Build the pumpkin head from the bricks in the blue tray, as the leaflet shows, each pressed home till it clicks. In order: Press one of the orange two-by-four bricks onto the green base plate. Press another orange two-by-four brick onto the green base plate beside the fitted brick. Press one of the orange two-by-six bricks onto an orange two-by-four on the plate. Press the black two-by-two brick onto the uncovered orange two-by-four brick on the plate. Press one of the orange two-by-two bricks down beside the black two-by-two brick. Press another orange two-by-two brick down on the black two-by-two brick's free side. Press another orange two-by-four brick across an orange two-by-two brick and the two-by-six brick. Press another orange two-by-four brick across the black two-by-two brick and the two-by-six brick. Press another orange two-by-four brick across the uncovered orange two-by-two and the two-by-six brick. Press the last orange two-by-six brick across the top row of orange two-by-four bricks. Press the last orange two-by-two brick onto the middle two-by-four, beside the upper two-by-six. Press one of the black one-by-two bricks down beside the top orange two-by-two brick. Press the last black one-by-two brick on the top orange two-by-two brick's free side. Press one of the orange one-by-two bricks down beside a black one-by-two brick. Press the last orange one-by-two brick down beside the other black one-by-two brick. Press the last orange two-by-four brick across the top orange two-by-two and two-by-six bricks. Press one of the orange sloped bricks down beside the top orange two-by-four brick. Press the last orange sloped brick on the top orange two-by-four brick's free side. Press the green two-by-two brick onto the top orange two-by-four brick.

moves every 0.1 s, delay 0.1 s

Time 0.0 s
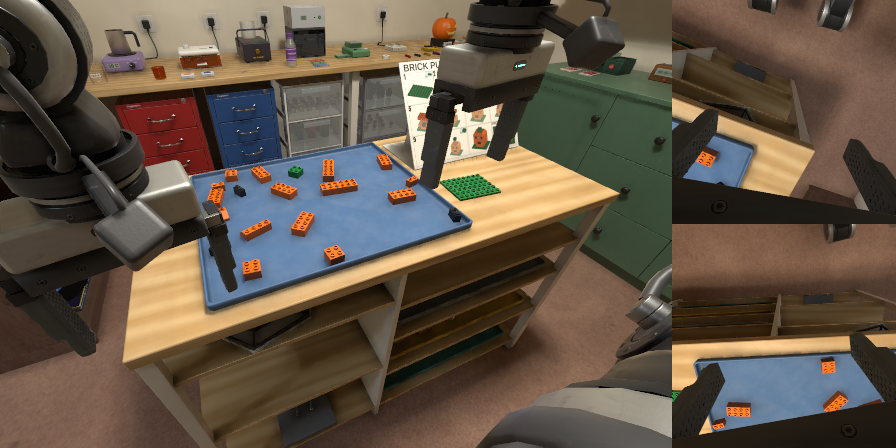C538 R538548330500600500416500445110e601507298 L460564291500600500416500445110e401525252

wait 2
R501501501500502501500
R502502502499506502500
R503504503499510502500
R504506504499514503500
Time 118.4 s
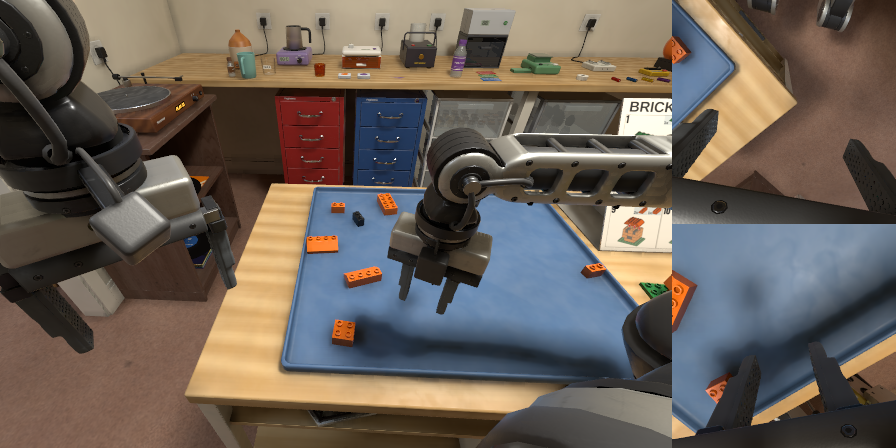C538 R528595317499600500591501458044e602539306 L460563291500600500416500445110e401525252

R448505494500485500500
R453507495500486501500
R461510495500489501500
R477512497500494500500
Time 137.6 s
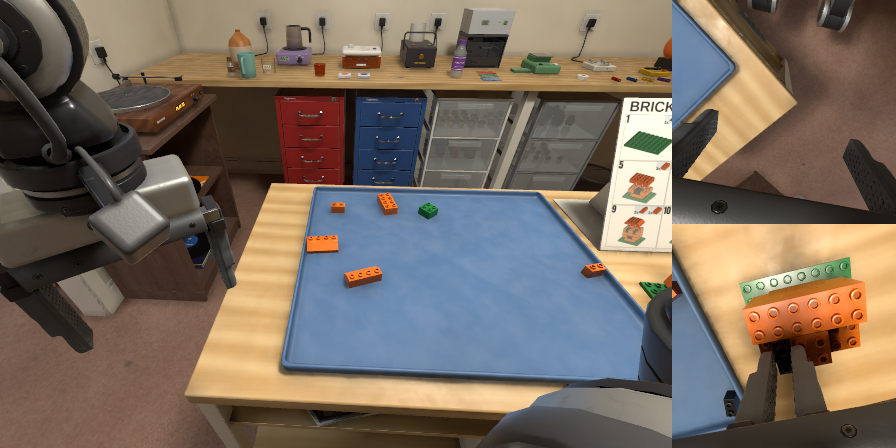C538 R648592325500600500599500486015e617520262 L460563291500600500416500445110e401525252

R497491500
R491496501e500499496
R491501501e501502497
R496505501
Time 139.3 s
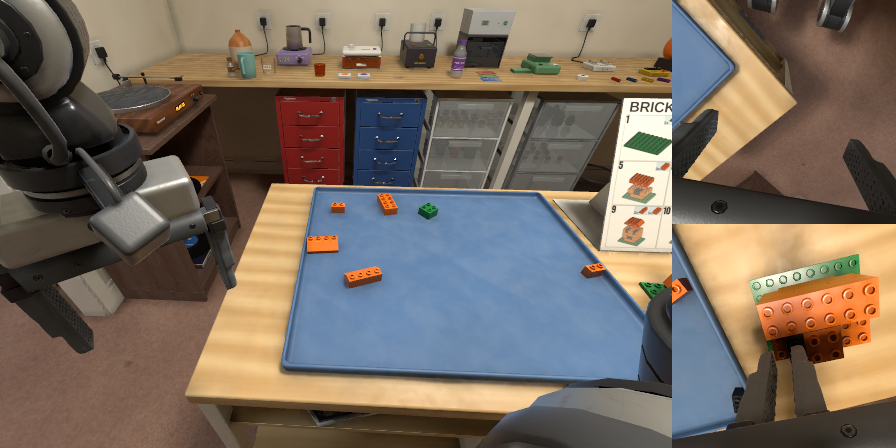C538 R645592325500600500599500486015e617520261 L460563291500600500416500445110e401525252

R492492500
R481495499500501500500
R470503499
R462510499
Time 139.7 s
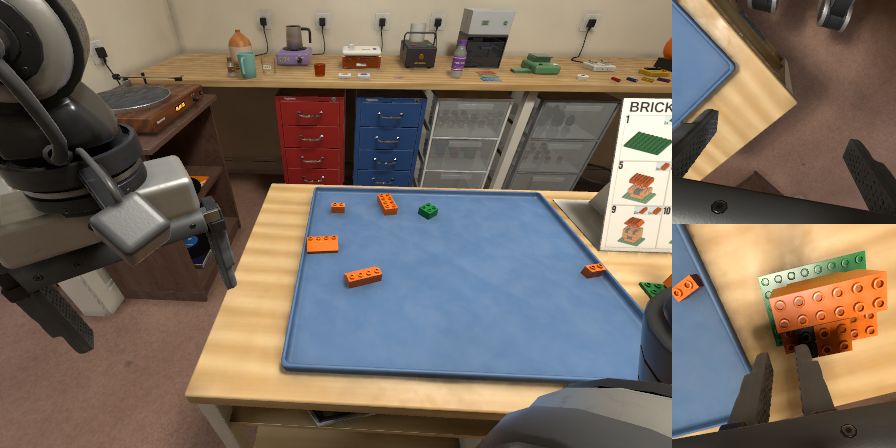C538 R641590325500600500599500486022e617518259 L460563291500600500416500445110e401525252

R458515500e500500495
R456517499500501500500
R456518499
R458518499500501501500
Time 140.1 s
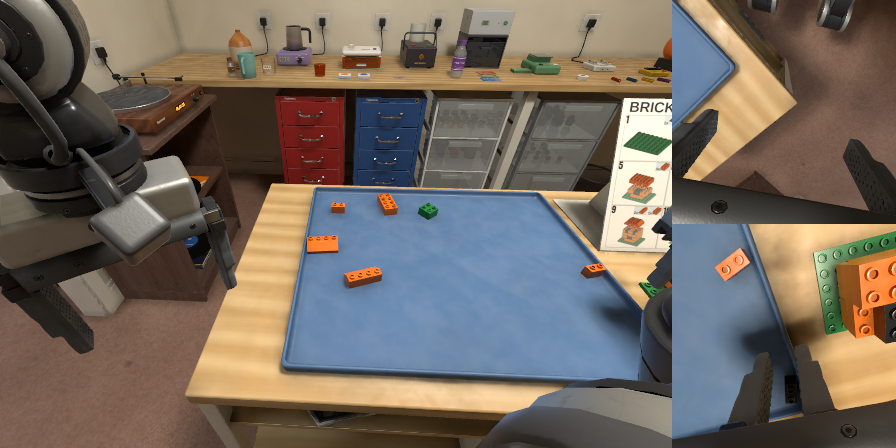C538 R623596325500600500599500485022e616517257 L460563291500600500416500445110e401525252

R461517499500501501500
R470513499
R479508499
R490504500
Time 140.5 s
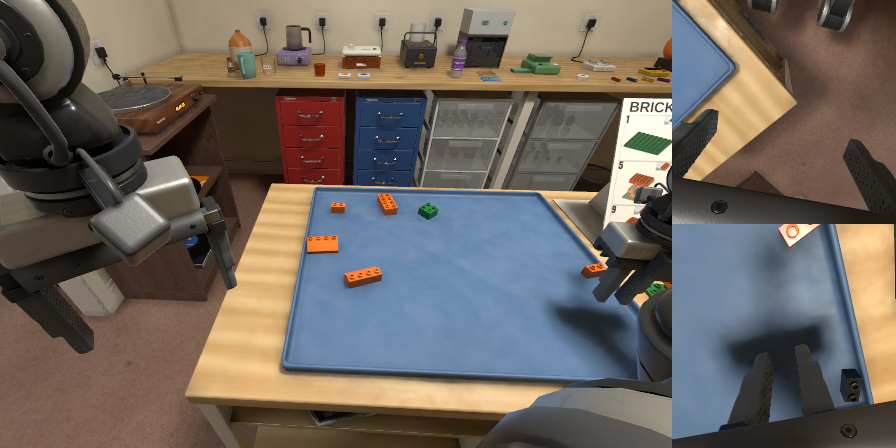C538 R606603324500600500599500484022e616516261 L460563291500600500416500445110e401525252

R497501500
hold
hold
B500500495
B500500481
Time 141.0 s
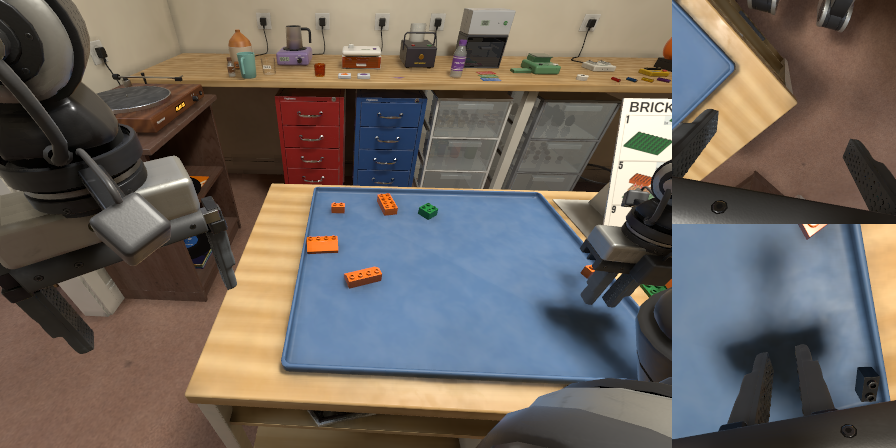C538 R604604324500600500599500484022e616516262 L460563291500600500416500445110e401525252

B500500463
R501500499 L501500500 B500500451
R501500499 B500500450
B500500459
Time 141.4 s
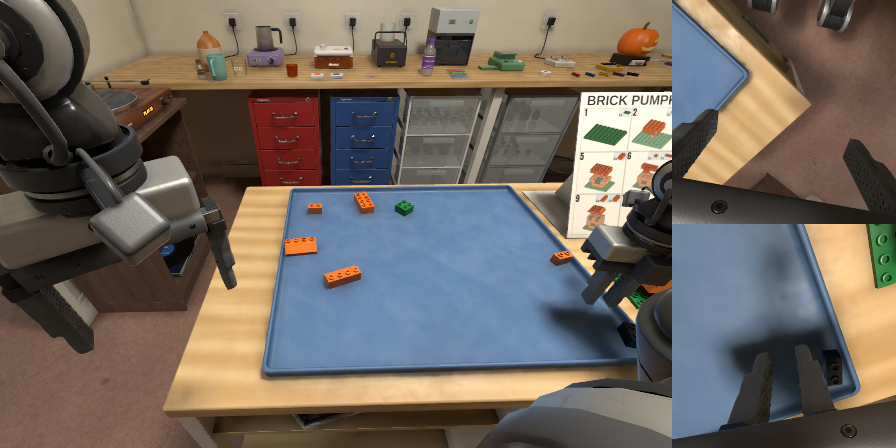C538 R604604324500600500599500484022e616516261 L460563291500600500416500445110e401525252

B500500477
hold
R499500501 L499500500
hold
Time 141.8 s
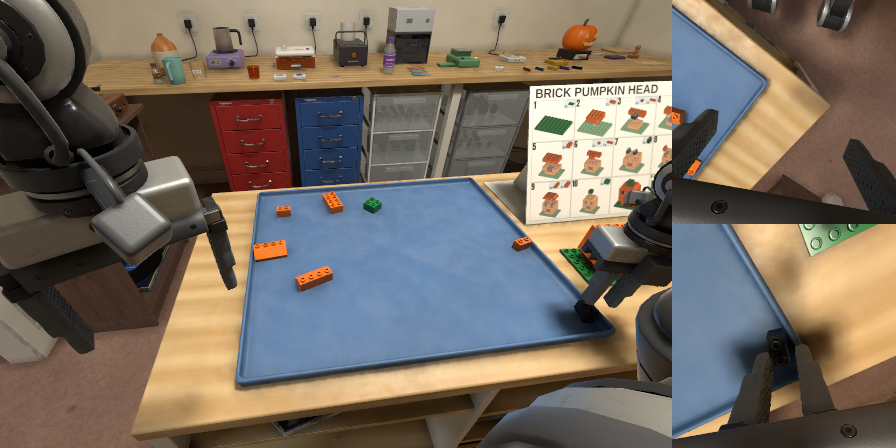C538 R604604324499600500599501484022e616516261 L460563291500600500416500445110e401525252

hold
hold
R499504499
R498508498
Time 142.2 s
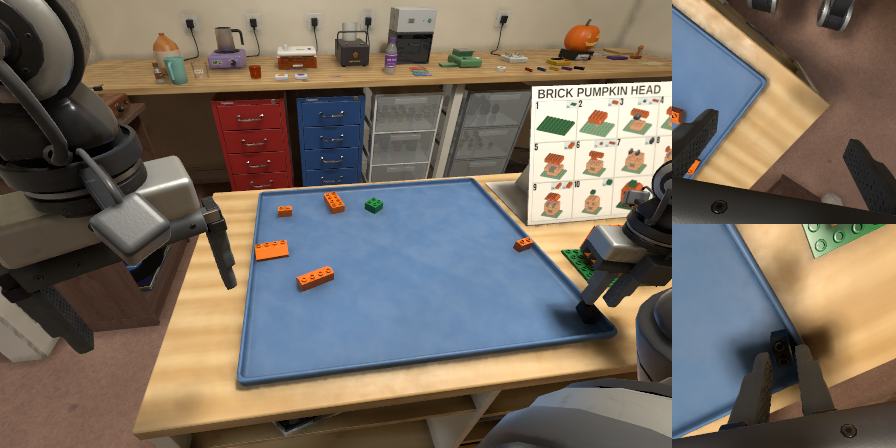C538 R604604324500600500599500484022e616516261 L460563291500600500416500445110e401525252

R498510498
R499509499
R499505500
hold
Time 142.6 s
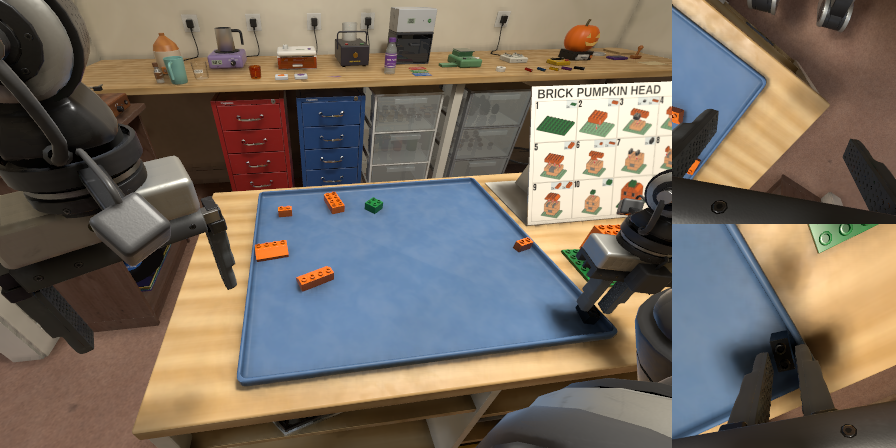C538 R603607324500600500599500484022e616516263 L460563291500600500416500445110e401525252

hold
R500500500
R500500500501500500479
hold
R500500500
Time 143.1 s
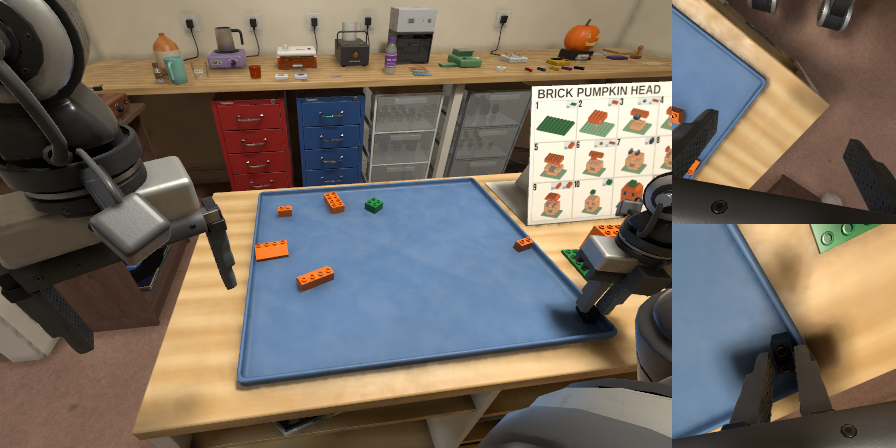C538 R603608324500600500599500484009e616516263 L460563291500600500416500445110e401525252

hold
R500499500
R500490500
R501480500
R504471502500499500500
